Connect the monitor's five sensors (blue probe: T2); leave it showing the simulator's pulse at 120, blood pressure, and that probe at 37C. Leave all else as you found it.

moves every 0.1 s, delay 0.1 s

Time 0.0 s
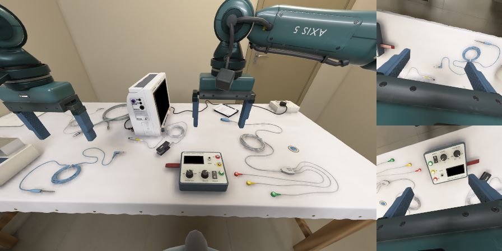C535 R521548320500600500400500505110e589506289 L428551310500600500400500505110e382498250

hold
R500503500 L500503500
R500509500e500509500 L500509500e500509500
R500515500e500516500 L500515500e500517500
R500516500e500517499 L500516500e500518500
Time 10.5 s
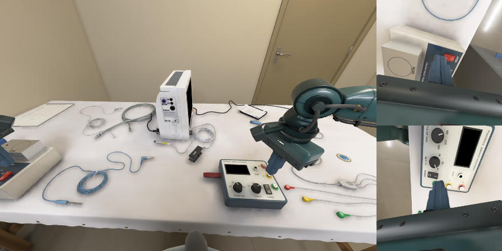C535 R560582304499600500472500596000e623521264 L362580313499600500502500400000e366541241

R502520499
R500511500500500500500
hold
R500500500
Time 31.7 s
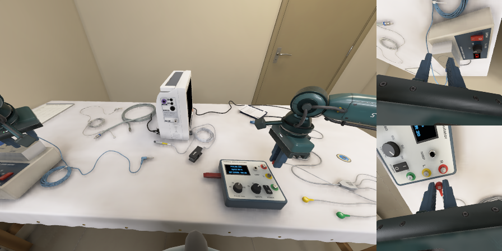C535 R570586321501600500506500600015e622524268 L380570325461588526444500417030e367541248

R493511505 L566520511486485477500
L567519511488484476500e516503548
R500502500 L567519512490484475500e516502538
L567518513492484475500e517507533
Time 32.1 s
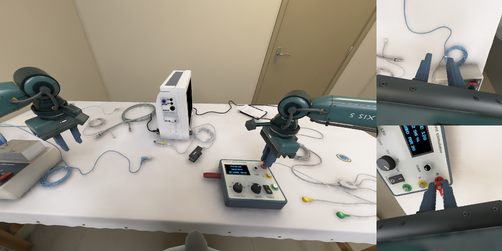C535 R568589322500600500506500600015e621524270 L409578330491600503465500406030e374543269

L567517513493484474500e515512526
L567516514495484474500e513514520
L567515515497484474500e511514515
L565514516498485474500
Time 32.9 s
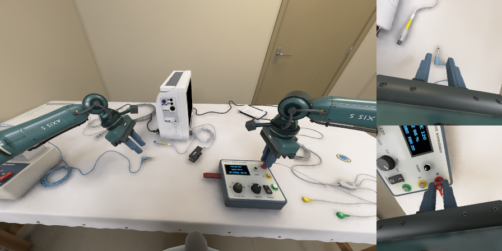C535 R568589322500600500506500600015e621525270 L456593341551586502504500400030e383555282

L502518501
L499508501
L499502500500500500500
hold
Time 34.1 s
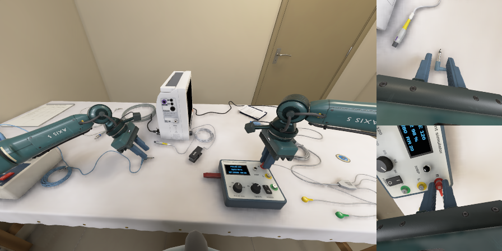C535 R568591323500600501506499600015e621526271 L457598342552585503505500400030e384557282

hold
hold
R501511500
R500506500
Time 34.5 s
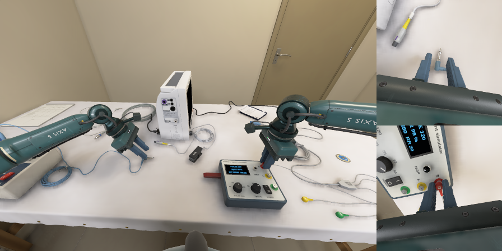C535 R568591322500600501506499600015e621526271 L457598341552585503505500400030e384557281

R500502500
R500499500
R500498500
hold
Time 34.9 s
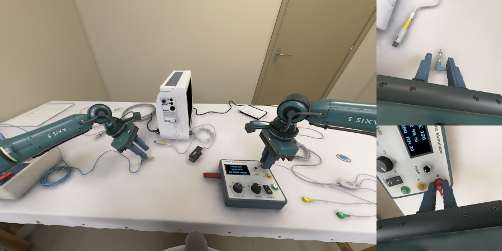C535 R568591322500600500506500600015e621526270 L456598341552585503505500400030e383557281

hold
R500500500500500500500
hold
hold
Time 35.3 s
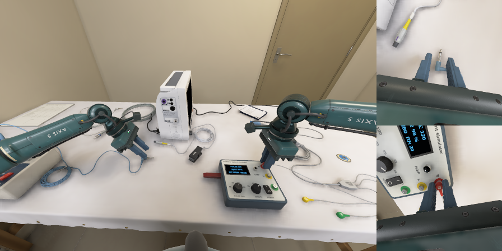C535 R568591322500600500506500600015e621526270 L456598341552585503505500400030e383557281

hold
R500500500500500500511
hold
hold
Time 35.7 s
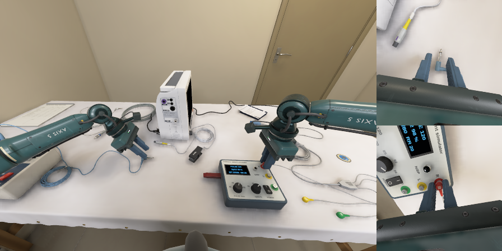C535 R568591322500600500506500600024e621526270 L456598341552585503505500400030e383557281

hold
R501495499
R503483497
R510479491500500500509
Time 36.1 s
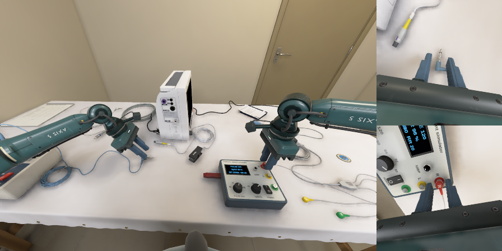C535 R568588321500600500506500600026e621525269 L456598341552585503505500400030e383557281

R526490476
R540503463
R545509457
R541512461
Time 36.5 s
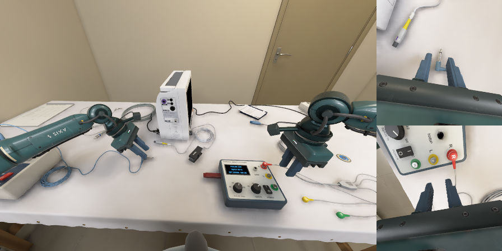C535 R583587308500600501506499600030e631531250 L456598341552585503505500400030e383557281

R532518470
R521522480
R510523490
R503519497
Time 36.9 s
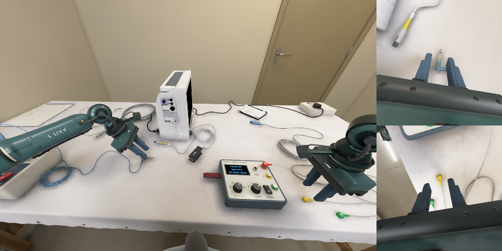C535 R593597298500600500506500600035e635539236 L456598341552585503505500400030e383557281

R500510500
hold
R500500500
hold
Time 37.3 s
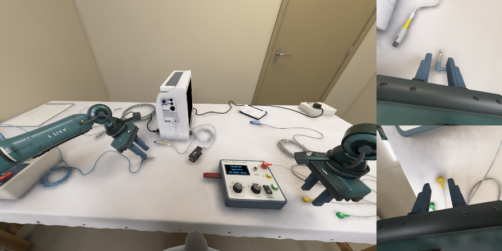C535 R593598298500600500506500600035e635539236 L456598341552585503505500400030e383557281

R500503500
R499509502500499500500
R499514502
R500515501500499500500
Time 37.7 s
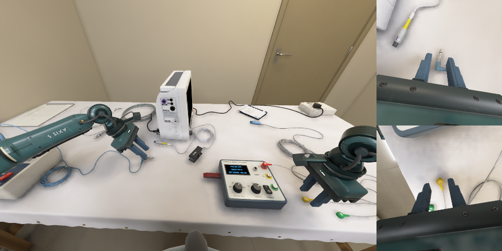C535 R592602299500600500505500600035e635539237 L456598341552585503505500400030e383557281

R501512501
R500506500
hold
R500500500
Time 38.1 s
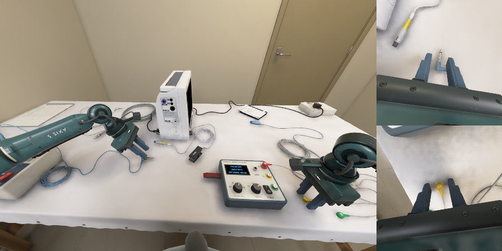C535 R593605299500600500504500600035e635540237 L456598341552585503505500400030e383557281

R500500500500500500466
R500500500
hold
hold
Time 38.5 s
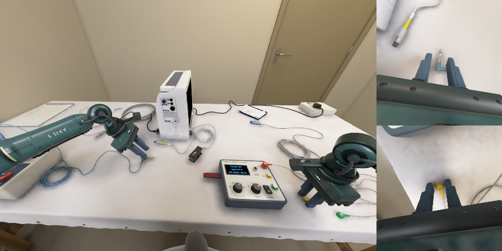C535 R593605299500600500504500600016e635540237 L456598341552585503505500400030e383557281

hold
hold
hold
hold
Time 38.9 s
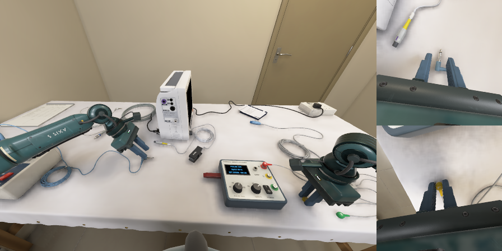C535 R593605299500600500504500600015e635540237 L456598341552585503505500400030e383557281

R500488501
R500473501
R497458502
R492452505
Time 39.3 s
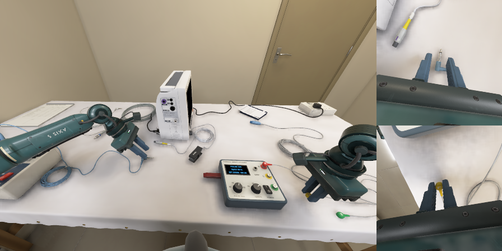C535 R592594299500600501504499600015e635539237 L456598341552585503505500400030e383557281

R474466514e493477529
R456485523e486471548
R450498526e480472553
R453503524
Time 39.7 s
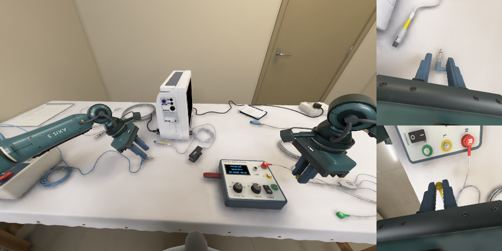C535 R577585307501600500504500600015e629528254 L456598341552585503505500400030e383557281

R467508517
R482513509
R494510504
R499504501
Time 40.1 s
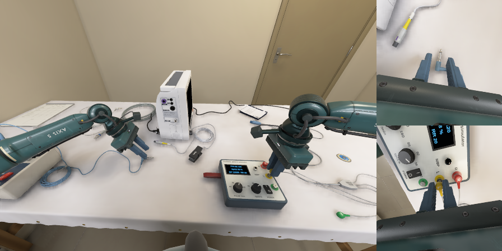C535 R567588312500600500504500600015e624525265 L456598341552585503505500400030e383557281

hold
hold
R500500500
R500501500
